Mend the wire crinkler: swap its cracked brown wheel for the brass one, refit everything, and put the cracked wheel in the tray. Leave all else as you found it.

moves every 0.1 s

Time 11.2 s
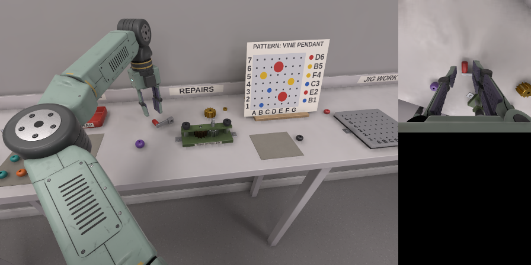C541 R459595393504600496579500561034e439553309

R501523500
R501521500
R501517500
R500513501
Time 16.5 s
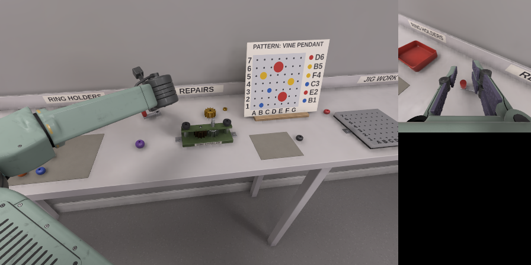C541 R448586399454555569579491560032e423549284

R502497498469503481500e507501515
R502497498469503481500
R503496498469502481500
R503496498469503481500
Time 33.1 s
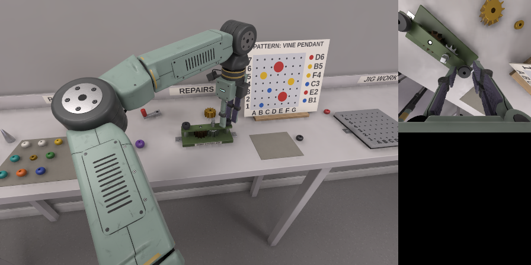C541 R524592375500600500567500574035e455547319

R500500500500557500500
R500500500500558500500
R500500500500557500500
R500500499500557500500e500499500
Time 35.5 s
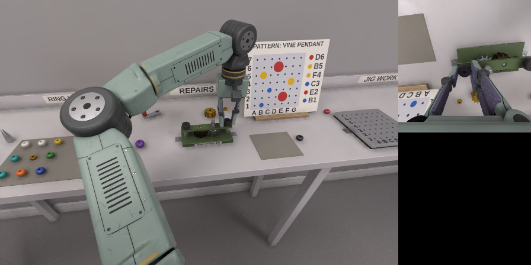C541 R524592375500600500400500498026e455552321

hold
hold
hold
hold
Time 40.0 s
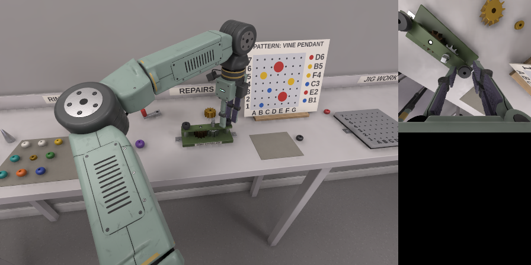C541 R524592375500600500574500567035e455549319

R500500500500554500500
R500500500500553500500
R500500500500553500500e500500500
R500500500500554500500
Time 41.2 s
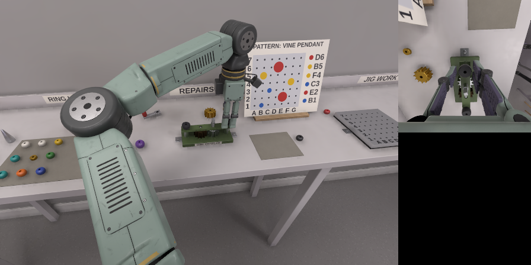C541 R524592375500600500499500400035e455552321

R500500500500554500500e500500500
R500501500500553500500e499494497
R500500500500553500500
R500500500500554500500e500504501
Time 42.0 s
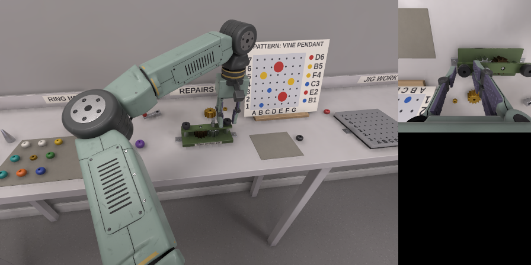C541 R524591375500600500400500494035e455553321

R500500500500513500500
hold
R500500500500500500465
hold
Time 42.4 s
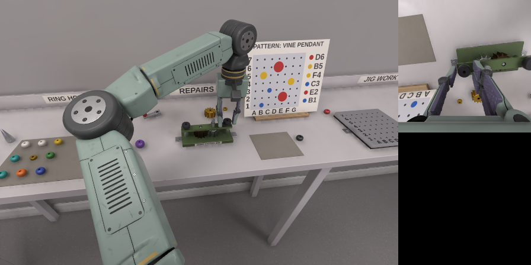C541 R524592375500600500400500499033e455554321

hold
hold
hold
hold
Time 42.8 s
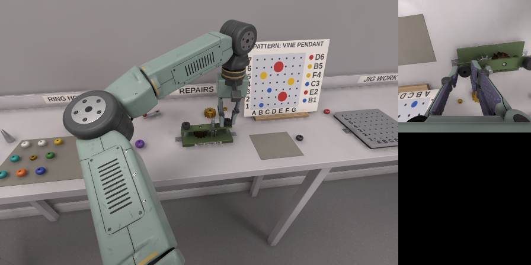C541 R524592375500600500400500499025e455554321

hold
hold
R499500500500496500500
R499500500500476500500
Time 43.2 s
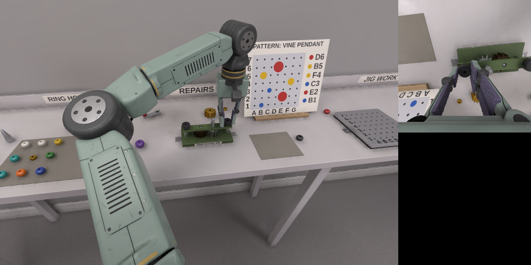C541 R524592375500600501400500494025e455554321

R499500500500455500500
R499500500500444500500
R499500500500441500500e501485495
R499500500500441500500
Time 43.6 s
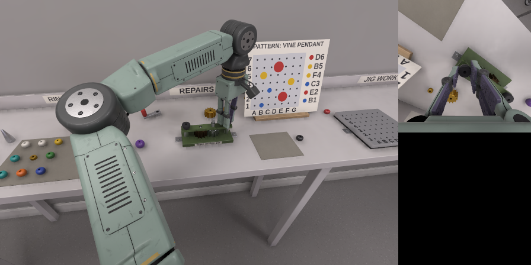C541 R524592375500600500434500425025e455549320

R500500500500442500500
R500500500500441500500
R500500500500441500500
R500500500500443500500e501494498
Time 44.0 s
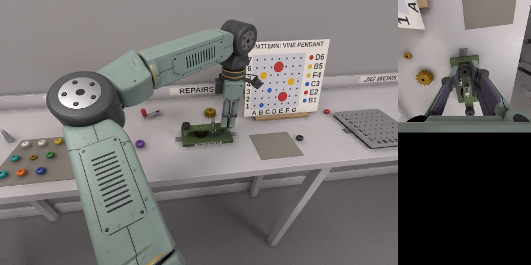C541 R524592375500600500512500401025e455543318

R500500501500441500500
R500500501500442500500e500500500
R500500501501441500500e499502500
R500500501501441500500e500501500
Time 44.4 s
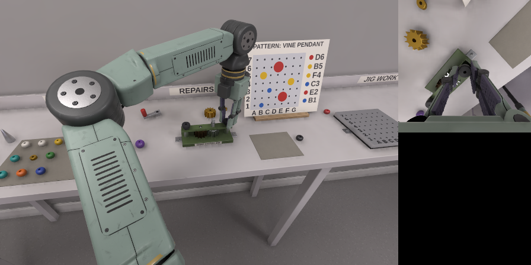C541 R524591375500600500582500443025e455543317

R500500501501442500500e500502501
R500500501500443500500
R500500502500442500500e500502501
R500500502501441500500e499501500
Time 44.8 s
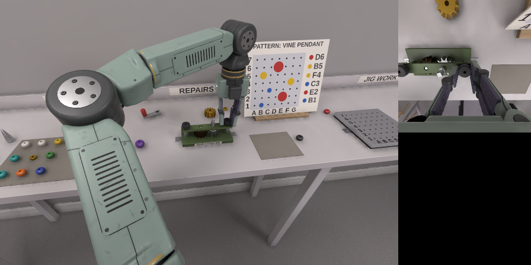C541 R524591375500600499598500522025e455543317

R500500502501442500500e500498499
R499500502501442501500e500499500
R499500502501441501500
R499500502500441500500e500502501
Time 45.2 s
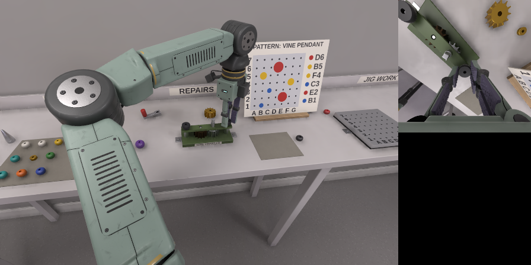C541 R524592375500600500549500587025e455543317

R499501502500441500500e500501500
R499501501500442501500
R499501501500446501500
R498501501500465501500
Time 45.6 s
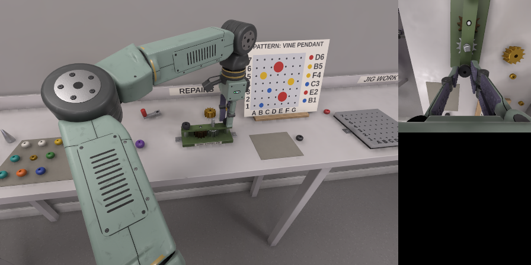C541 R524591375500600500473500596025e456540316

R498501501500486501510
R498500501
hold
hold
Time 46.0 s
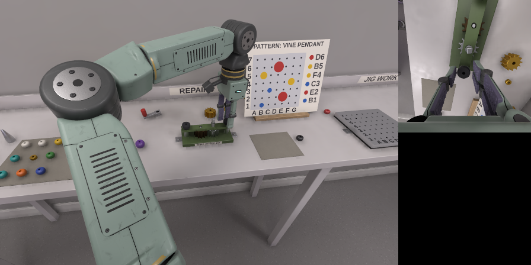C541 R524591375500600500468500595035e457538315

hold
hold
R501500500500523500500
R501500500500547500500e496516506
R500500500500557500500
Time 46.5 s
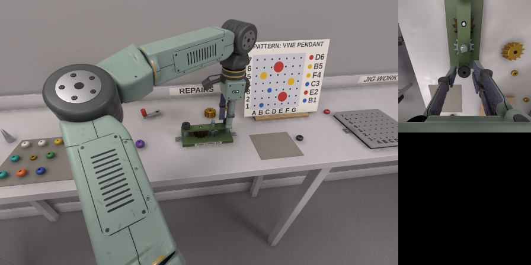C541 R524591375500600500499500600035e456541317

R500500500500558500500
R500500500500558500500
R500500500500558500500
R500501500500558500500
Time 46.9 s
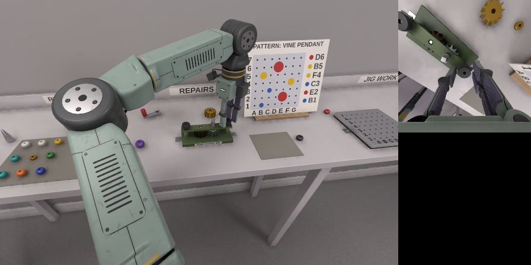C541 R524591375500600500574500567035e455547319

R500500500500557500500
R500500500500557500500
R500500500500557500500e501506503
R500500500500559500500e500500500
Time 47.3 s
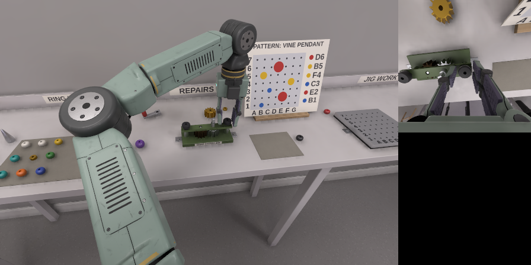C541 R524591375500600500600500491035e455552321

R500500500500557500500
R500500500500557500500
R500501500500559500500e500499500
R500500500500559500500
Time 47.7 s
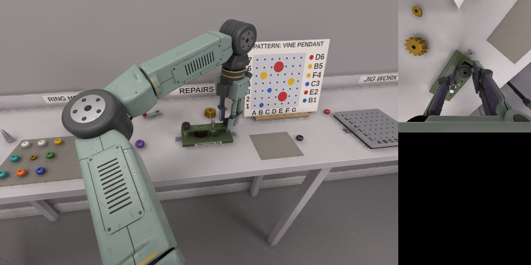C541 R524592375500600500559500420035e455553321

R500499500500557501500e501500500
R500500500500558500500e501496499
R500500500500558500500
R499499500500559500500
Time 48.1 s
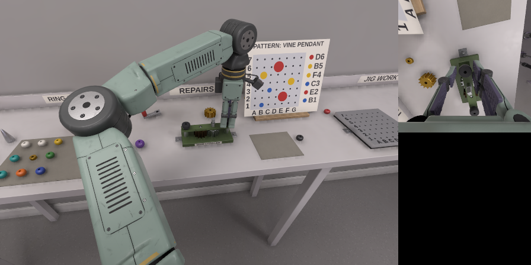C541 R524591375500600500492500400035e455552321

R500501500500559500500e500499500
R500501501500557500500
R500499500500557500500
R500500500500557500500e500497499
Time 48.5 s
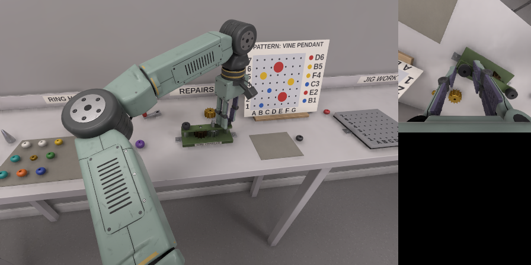C541 R524591375500600500420500440035e455554322

R500501500500553500500
R500500499500535500500e500495498
R500500500500514500500
hold
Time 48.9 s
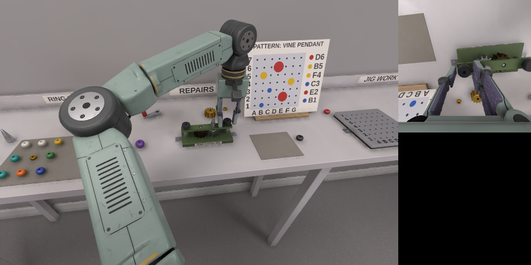C541 R524591375500600500400500498035e455551321

R500499500500500500465
hold
hold
hold
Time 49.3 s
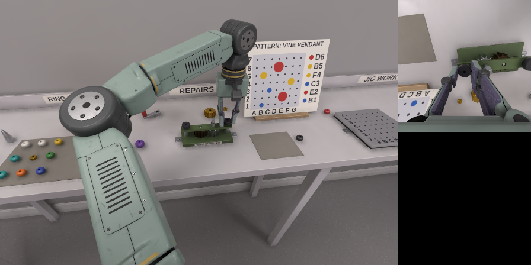C541 R524591375500600500400500498026e455551321

hold
hold
hold
hold
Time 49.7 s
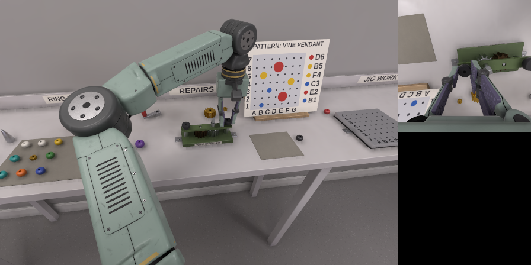C541 R524591375500600500400500498025e455551321

R499500500500496500500
R499500500500476500500
R499500500500455500500
R499500500500444500500
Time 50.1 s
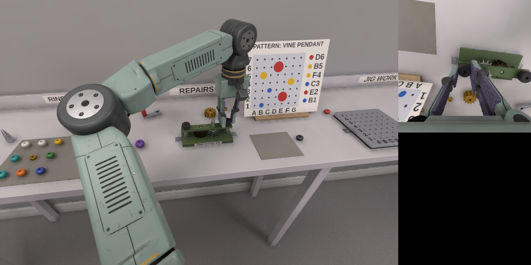C541 R524591375500600500406500466025e455550320

R499500500500442500500
R500501500500442500500
R500501500500442500500
R500501500500442500500
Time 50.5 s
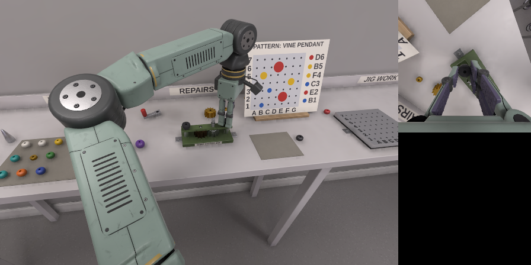C541 R524591375500600500462500407025e455544318

R500501500500442500500e500499499
R500501500500442500500
R500501501500442500500e499505502
R500501501500442500500
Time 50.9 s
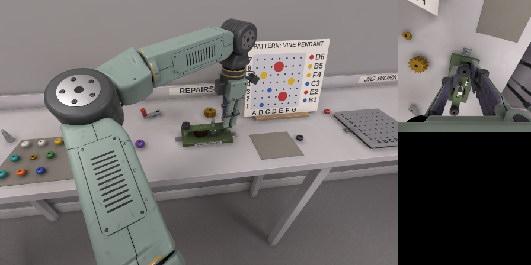C541 R524591375500600500543500410025e455543317

R500501501500442500500e500498499
R500501501501441500500e500502501
R500501501501442500500
R500501502500443500500e500502501
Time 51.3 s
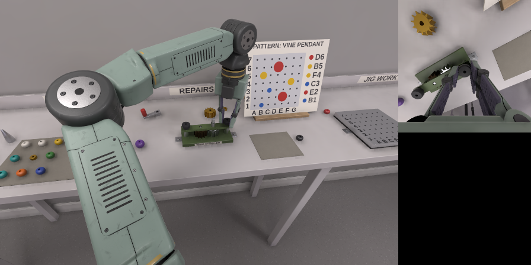C541 R524591375500600500596500471025e455542317

R500501502500441500500e500501501
R500501502501442500500e499503501
R500501502501442501500e500501500
R499501502500442501500e500499499
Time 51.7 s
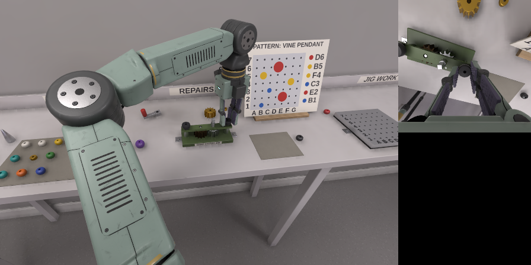C541 R524591375500600500585500552025e455543318

R499501502500442500500e500502501
R499501502500442501500
R499501502500441501500e501495498
R499501501500441501500e500500500
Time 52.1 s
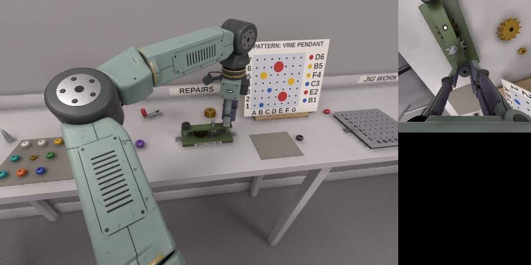C541 R524591375500600500529500596025e456542317

R499501501500445501500
R499499501500465501500
R499497501500486500500
hold
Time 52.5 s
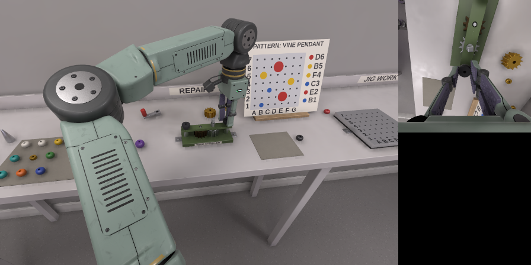C541 R524591375500600500467500595025e456540316

hold
R499499500501500501500
hold
hold
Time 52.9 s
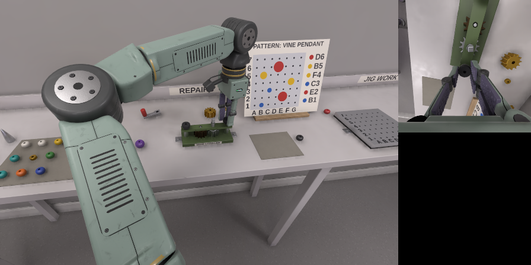C541 R524590375500600500466500594025e456540316

R499491500500506500500
R500483499500513500500
R501480497500528501500
R503485496500542501500e502508506
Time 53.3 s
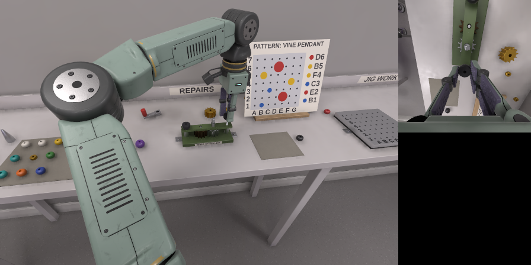C541 R524586375500600500478500598025e457539316

R503492498500551500500
R503498500500553500500
R503501499500553500500
R504503496500554500500
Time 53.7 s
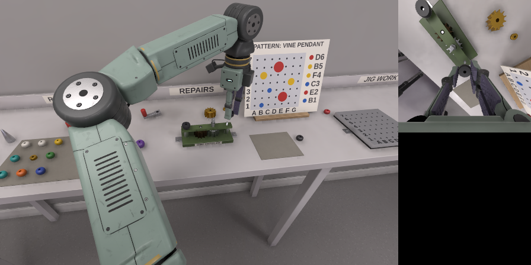C541 R525583374500600500549500587025e457545319

R505511486500551500500
R506520476500547500500
R507527469500538500500
R506529468499527500500e486507493
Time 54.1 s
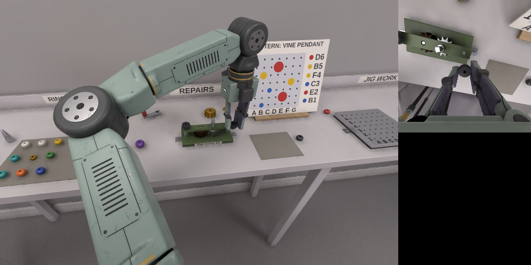C541 R528590365500600501595500530025e453552319

R504529476499516500500e489502493
R502526486499509500500
R501521494
R500517498500501500500
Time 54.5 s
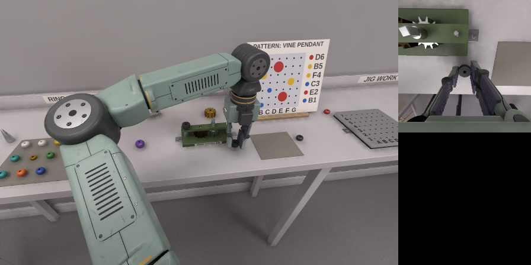C541 R529601358500600500599500513025e449554318

R499510500
R500506500
hold
R500500500500500500517
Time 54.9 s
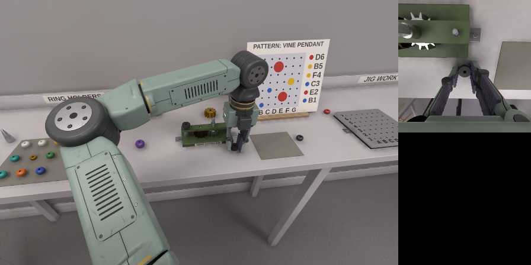C541 R529604358500600500599500513025e449555318

hold
R500501500
hold
hold
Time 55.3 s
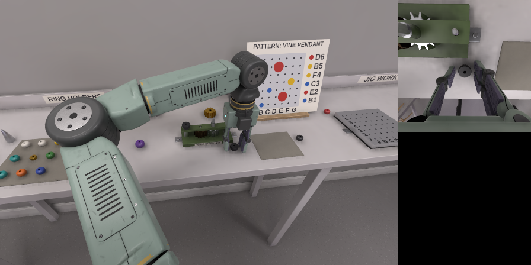C541 R529605358500600500599500513042e449555318

hold
hold
hold
R500487500500501500500
R499474500500503500500
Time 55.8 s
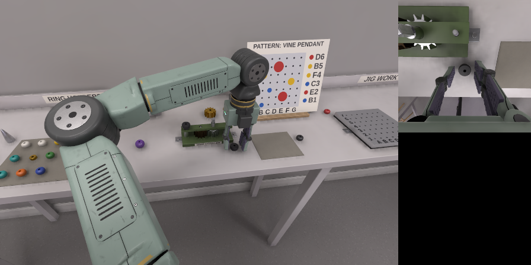C541 R529603358500600500599500513042e449555318

R495464501500514500500
R489461504500527500500
R484462505500540500500e498489494
R481467506500549500500e497489493
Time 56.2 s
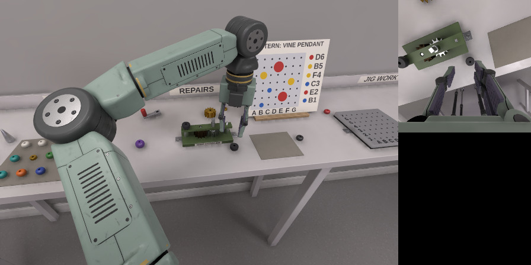C541 R524585359500600500595500469042e449550316

R480476506500553500500e495489491
R479484507500554501500e494494492
R479492507500554501500e493496492
R480498507500554500500e492499493
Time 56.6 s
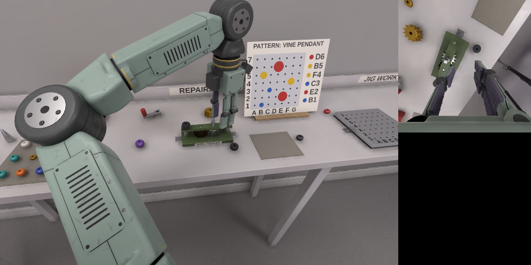C541 R515579362500600500545500411042e446547312

R479500507500555500500e491499492
R480500506500554500500e492502494
R479500506500555501500e492500493
R480501507500554501500e492500493
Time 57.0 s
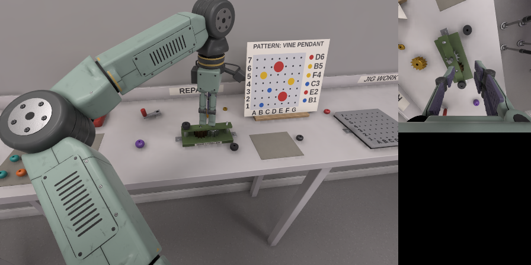C541 R508579365500600500479500402042e442547309

R479501507500555500500e492499492
R479502507500555500500e493500493
R480503507500554500500e493500492
R480504507500553500500e493502494
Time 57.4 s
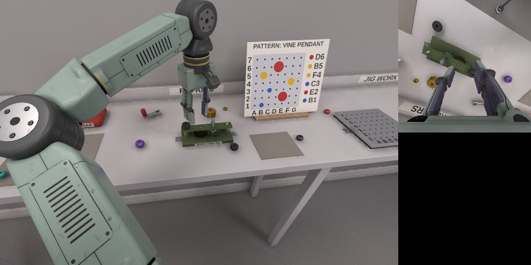C541 R498580368500600500411500454042e439547306

R481505506500551500500e493503494
R482506505500548500500e493501493
R486506504500539501500e495502495
R489504503500529501500e496505498
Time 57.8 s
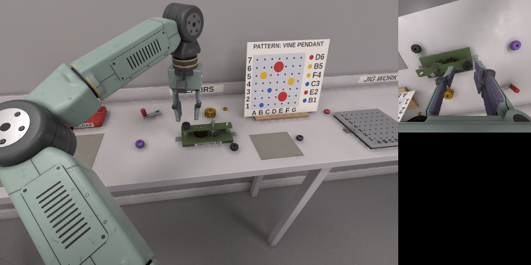C541 R492583370500600500401500514042e437548304

R493503502500518500500
R497501502500509500500
R499500501
R500500500
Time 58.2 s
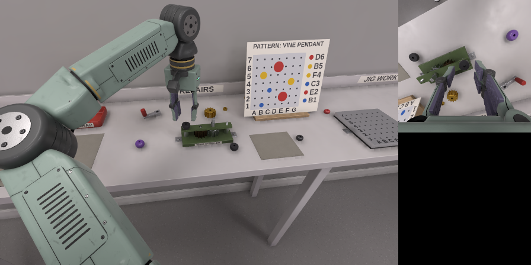C541 R490583371500600500403500526042e436550304

hold
hold
R500505500500507500500
R500511500500514500500
R500515500500514500500
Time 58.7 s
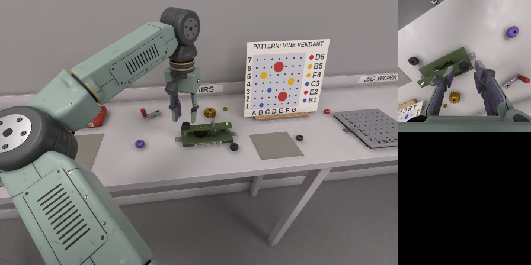C541 R490585371500600500406500535042e435552304

R500516500500511500500
R500514500500506500500
R500511500500503500500
R500507500
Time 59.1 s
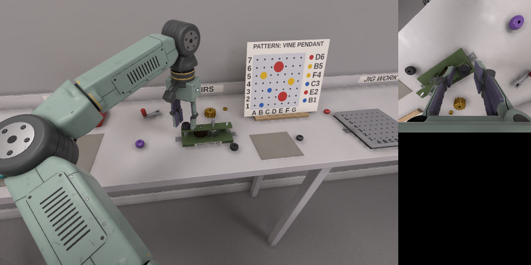C541 R490591371500600500411500545042e434555304

hold
R501501500
R501500500500500500460
R500500500500500500460
